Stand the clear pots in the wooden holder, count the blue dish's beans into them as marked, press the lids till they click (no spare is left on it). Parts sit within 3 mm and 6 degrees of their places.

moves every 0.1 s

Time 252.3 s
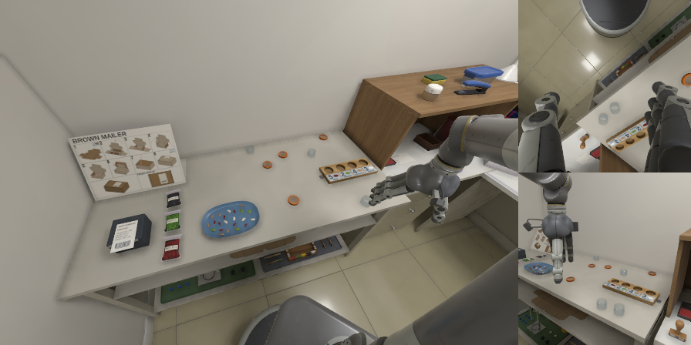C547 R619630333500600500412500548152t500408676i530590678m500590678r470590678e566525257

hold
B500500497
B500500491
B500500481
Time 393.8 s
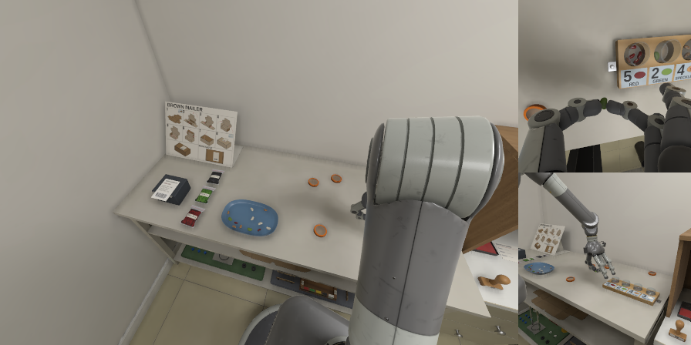C547 R608666340515599499591486461006t500483657i530601674m500513661r470601673e545535285

R551499499499496501500
R551500503499495501500
R551500507499495501500
R551501511499495500500
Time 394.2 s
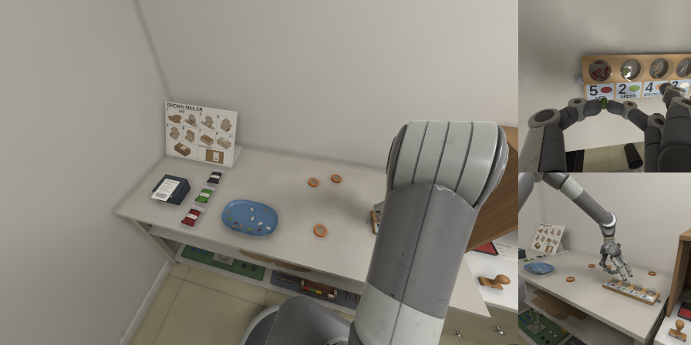C547 R634666342512599498594488468006t500483657i530601674m500513661r470601673e558541293

R549503514499495500500
R542511513499496501500
R534518510500497501500
R519521506500498500500
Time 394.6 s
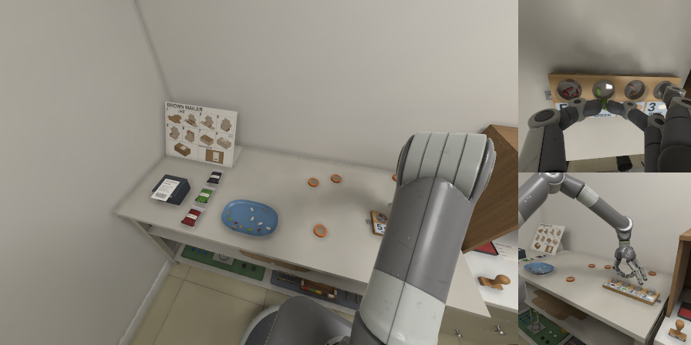C547 R651672346511599496596489474006t500483657i530601674m500513661r470601673e572552301

R506519502
R499511501
R499503500t500502499i500501499m500496498r500501500
Ri500505497r500504498
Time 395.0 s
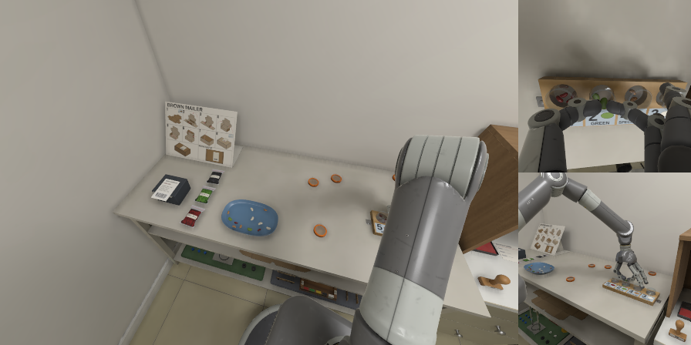C547 R651676347511599496596488475006t500483657i530601673m500513661r470602673e574555303

Ri500507496m500497498r500506497
Rt500501499i500505498m500498499r500504498
R500499500t500501500i500498501m500499500r500499500
R500498500t500499500i500494503m500501500r500496502
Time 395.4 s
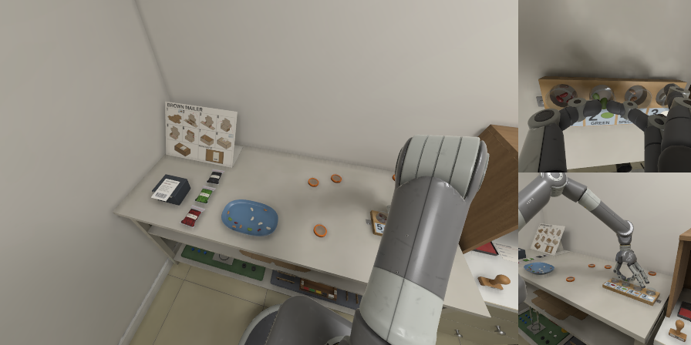C547 R651676347511599497596488475006t500483657i530605671m500513661r470605671e574554303

R500497500t500497500m500502500
R500495500t500496500i500498501m500504500
R499488500t500493500i500507496m500508499r500506496
R495481500t500496500i500514492r500514491
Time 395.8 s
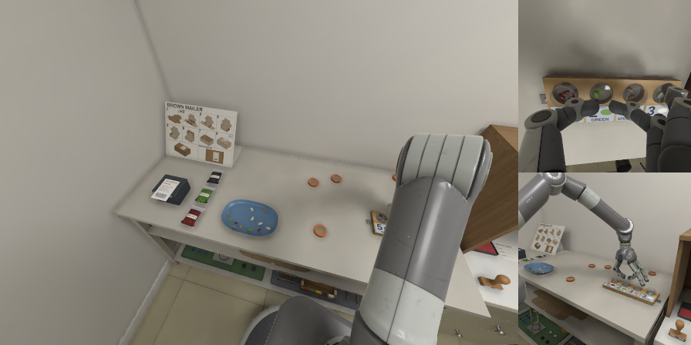C547 R651672347512599497596488475017t500478657i530605671m500518661r470606671e573553302

R480479502500498500500i500515490r500516489
R465482504500496500500i500514490r500513490
R455488506500496500500t500499501i500510492r500508493
R450495506500496500500i500507494r500506495
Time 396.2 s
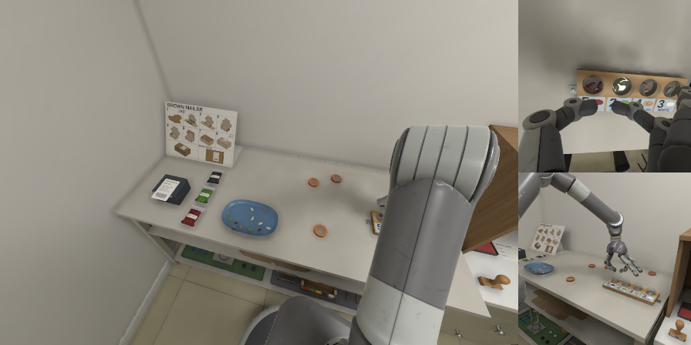C547 R635665349512599498597488479021t500477658i530621660m500521660r470622659e564546297

R448499506500496501500i500504497
R448500506499496501500e471490492
R448500505499496500500i500501499
R447501506500495500500
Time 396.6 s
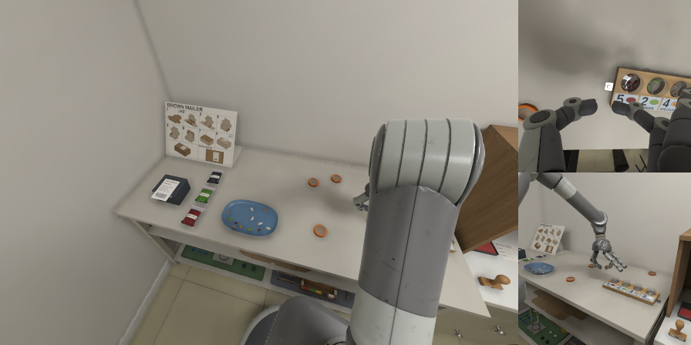C547 R612665351512599499598488486022t500476658i530624658m500521660r470625657e551540292

R448500506500495501500
R449500506500496501500i500504497
R448500506499496501500i500503497
R447500506499496501500i500503497
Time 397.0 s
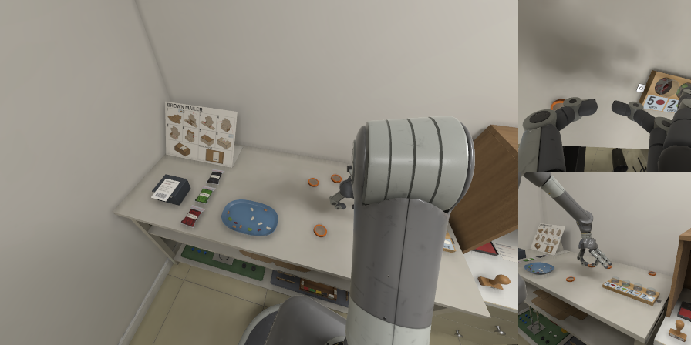C547 R589665354512599499599488493022t500476658i530624658m500521660r470625657e542537288

R448500506500496501500
R448500506500496500500
R448500506500495500500
R448500506500495501500
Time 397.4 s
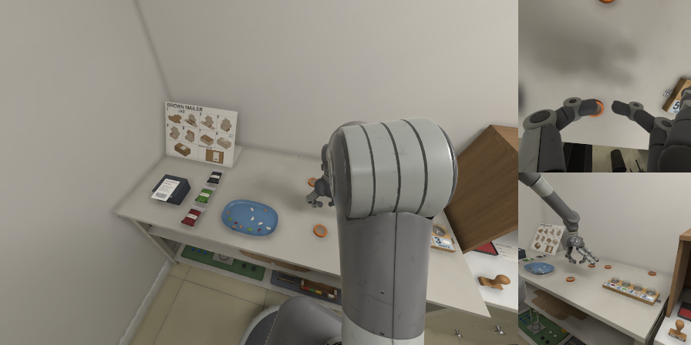C547 R566665357512599500599488499022t500476658i530624657m500521660r470625657e533536284

R448500506500496501500
R448500506500496501500
R447500506500495501500
R448500506500495500500
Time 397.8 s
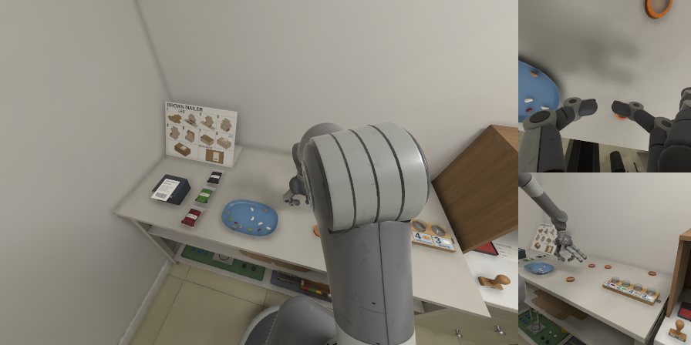C547 R542665360511599501599489506022t500476658i530624657m500521660r470625657e525536281

R449500506500496500500
R448500505500496501500
R448500506500496501500
R449500506500496501500
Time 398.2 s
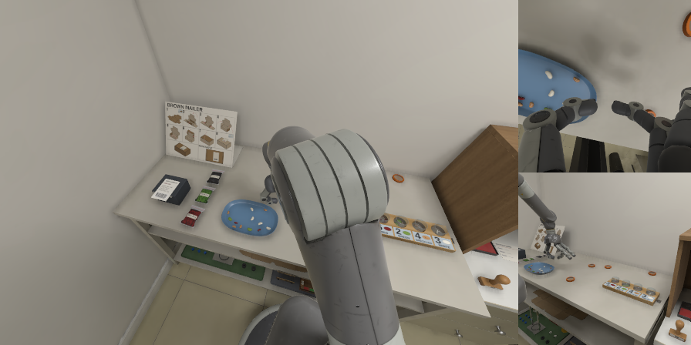C547 R519665362511599501599489512022t500476658i530624657m500521660r470625657e517539281

R448501506500495500500
R449504506500495500500
R452513505500495501500e476516506
R458524504500496501500
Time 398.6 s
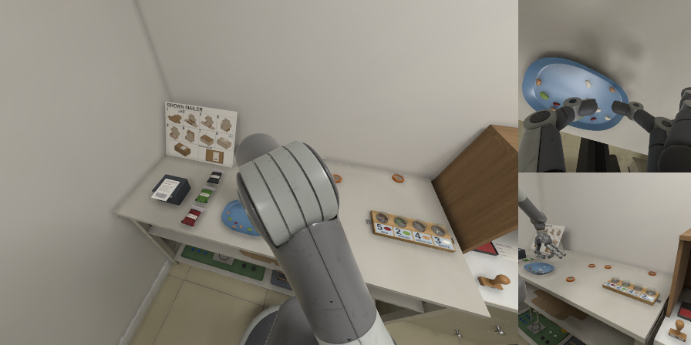C547 R498669365511599502597489519022t500476658i530624657m500521660r470625657e507544283

R473534503
R487538502501499501500
R496533501
R500524500
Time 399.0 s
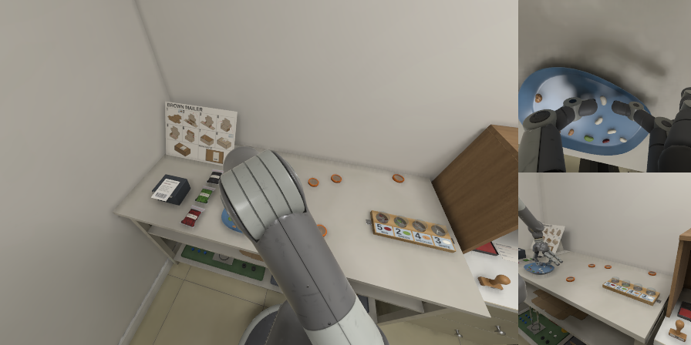C547 R492684365510599502597489521022t500476658i530624657m500521660r470625657e501553288

R501512500
hold
R501500500500500500500
hold
hold
